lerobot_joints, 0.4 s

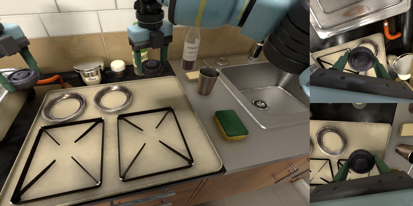R joints 138 13 -93 61 -77 98 -147, 620 -93 983, 0 -1 -100, 26 -97 1, 70. L joints 141 35 -98 70 104 -98 95, 620 264 993, 1 0 -100, 86 -50 1, 70. Torso joints 328. Base. Head -12 45. Camera 219 -18 1231, 69 -15 -71, -21 -98 0
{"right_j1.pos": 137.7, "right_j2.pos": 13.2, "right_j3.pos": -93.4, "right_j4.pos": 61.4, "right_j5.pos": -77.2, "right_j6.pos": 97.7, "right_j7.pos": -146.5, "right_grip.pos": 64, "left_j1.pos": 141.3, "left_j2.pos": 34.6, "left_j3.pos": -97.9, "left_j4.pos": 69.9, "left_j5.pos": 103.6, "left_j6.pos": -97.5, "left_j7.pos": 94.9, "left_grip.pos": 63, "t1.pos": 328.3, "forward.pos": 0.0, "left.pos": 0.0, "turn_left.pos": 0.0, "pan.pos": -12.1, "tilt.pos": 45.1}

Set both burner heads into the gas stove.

{"right_j1.pos": 137.7, "right_j2.pos": 13.1, "right_j3.pos": -93.4, "right_j4.pos": 61.3, "right_j5.pos": -77.2, "right_j6.pos": 97.7, "right_j7.pos": -146.6, "right_grip.pos": 50, "left_j1.pos": 141.4, "left_j2.pos": 34.5, "left_j3.pos": -97.9, "left_j4.pos": 69.7, "left_j5.pos": 103.6, "left_j6.pos": -97.6, "left_j7.pos": 94.9, "left_grip.pos": 50, "t1.pos": 328.4, "forward.pos": -0.7, "left.pos": 62.4, "turn_left.pos": 0.1, "pan.pos": -12.0, "tilt.pos": 45.0}
